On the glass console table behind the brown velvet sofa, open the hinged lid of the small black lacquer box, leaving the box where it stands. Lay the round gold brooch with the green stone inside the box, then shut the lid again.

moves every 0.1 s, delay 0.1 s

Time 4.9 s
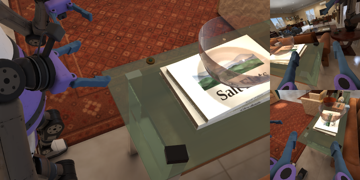C553 R475598347556550566564524427100e448634262 L451621412564512424424498435100e381683475

hold
R506505498499501501500
R515514496497503502500
R525523493495506502500
R531530491494508503500
R534534490493508503500
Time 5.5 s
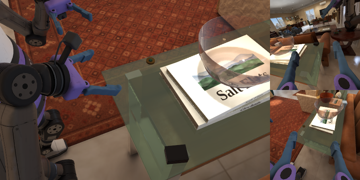C553 R485607344559557558557521421100e447639263 L451621412564512424424498435100e381683475

R534536490493508503500
R533537490493509503500
R532538490493509504500
R530539490492509504500
R529539490492509503500
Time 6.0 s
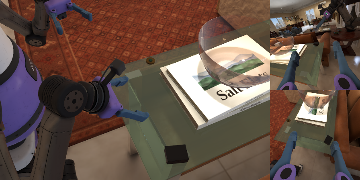C553 R503628339562568540543513411100e443644263 L451621412564512424424498435100e381683475

R529540490492510503500
R528540489492510503500
R527540489492509504500
R525541489492510504500
R525542488492510504500
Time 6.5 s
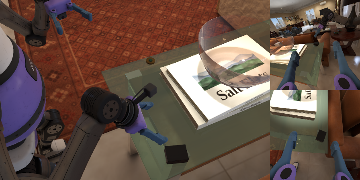C553 R519651333562577517525501403100e444642263 L451621412564512424424498435100e381683475

R524542487492510504500
R521537489492509503500
R517530491493508502500
R511519494496505502500
R504507498499502501500
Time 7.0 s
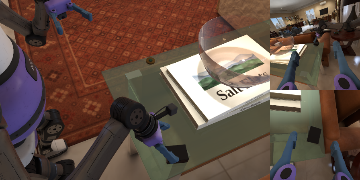C553 R529669328558582498511490401100e449647269 L451621412564512424424498435100e381683475

hold
hold
R501501500500500500471
R503506499
R506512499
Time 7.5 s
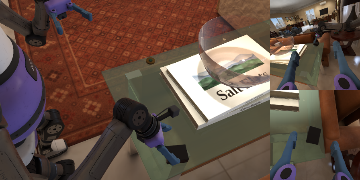C553 R530670327558582498510490401100e449648269 L451621412564512424424498435100e381683475

R508517500
R509520500
R510521499499500499500
R509519499
R506515500
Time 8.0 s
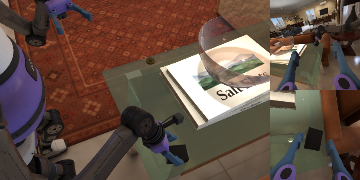C553 R534681327558581497510489401071e448652272 L451621412564512424424498435100e381683475

R504509501
R502504501
R501501500
hold
R500500500500500500470
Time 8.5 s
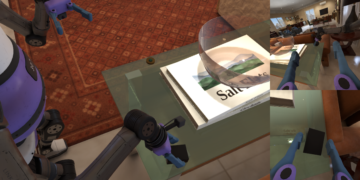C553 R536683327558581497510489401071e448653272 L451621412564512424424498435100e381683475

hold
hold
hold
hold
hold
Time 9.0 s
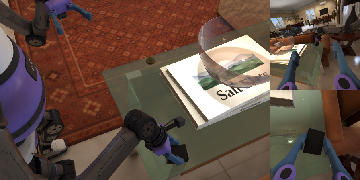C553 R536683327558581497510489401051e448653272 L451621412564512424424498435100e381683475

hold
hold
R500499500505500501500
R500497499511500501500
R500496498515500501500
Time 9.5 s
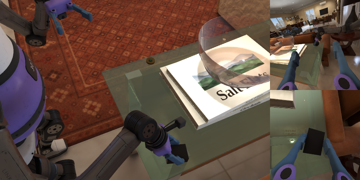C553 R536683327557582504510497401051e447652271 L451621412564512424424498435100e381683475

R500496498517500502500e487500490
R500496498518500502500
R500496498519500502500
R501495498519500502500
R501496497518500502500
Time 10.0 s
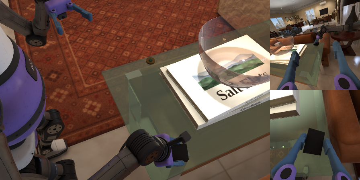C553 R536680326554578532510532406051e439652266 L451621412564512424424498435100e381683475

R500497497518500502500
R500497497519500502500
R500497497519500502500
R501497497518500501500
R501498497518500501500
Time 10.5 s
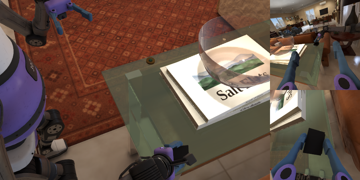C553 R536679324552563557508563423051e433658266 L451621412564512424424498435100e381683475

R500499497519500502500
R500499496519500502500
R500499496518500502500
R501499497518500502500e497517516
R501499496519500502500
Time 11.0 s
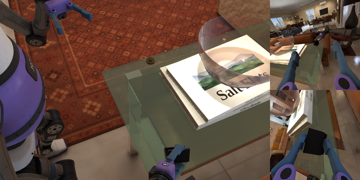C553 R536678322550541577505587450051e430667273 L451621412564512424424498435100e381683475

R501499496519500502500
R500500496518500502500
R500500497515500502500
R501500498511500501511
R500500499506500501500
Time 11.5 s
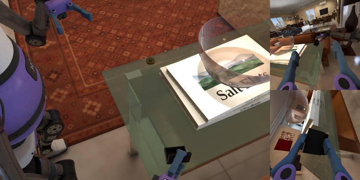C553 R536678320549517586502598479051e430674280 L451621412564512424424498435100e381683475

hold
hold
hold
hold
R494499494
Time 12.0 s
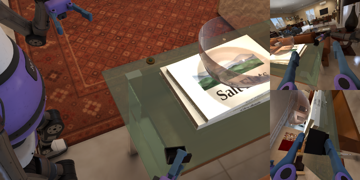C553 R536678320549516586501598481062e430674281 L451621412564512424424498435100e381683475

R487496488499500500503
R480490487494500500500
R476484490489499500500e479490480
R475479496485498500500e481485477
R476480504482498500500
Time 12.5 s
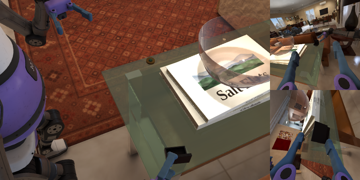C553 R525671315548529583502594466065e420669272 L451621412564512424424498435100e380683475

R482486520482498500500
R489494536484498500500
R494501546486498500500
R496504550486498500500e522485494
R497504552487498500500e530484498
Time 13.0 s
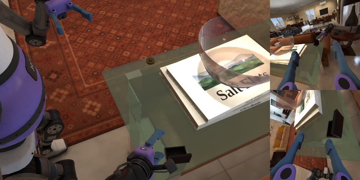C553 R519668335545554571503579439065e423659263 L451621412564512424424498435100e381683475

R497504552487498500500e536485503
R497505552487498500500e540491512
R498505551487499500500e541501524
R498504551487499500500e541510536
R498504551487499500500e541515545
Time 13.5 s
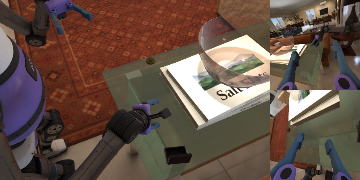C553 R518671363543570557505561421065e445657273 L451621412564512424424498435100e381683475

R498504552487499500500e539515552
R498504552486498500500
R497503552486498500500
R497503552487499500500
R497503551487499500500
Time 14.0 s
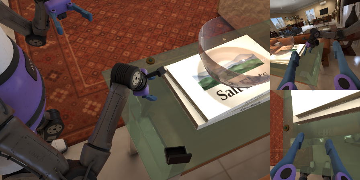C553 R516673392542583537507538408065e464662305 L451621412564512424424498435100e381683475

R497503551487498500500
R496503551487498500500e519484558
R496504551487498500500e521471554
R497504551487499499500e520462553
R498503549487499499500e512463555
